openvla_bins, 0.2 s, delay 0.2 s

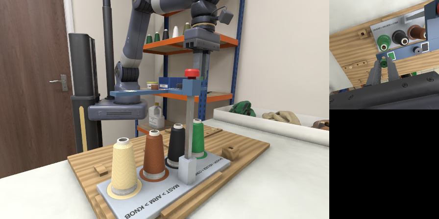R 106 -101 476, -2 98 21, -76 12 -64, 17. Base. Camera 284, 2 -98 -21

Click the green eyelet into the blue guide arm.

128 128 128 128 128 128 0 128 128 128
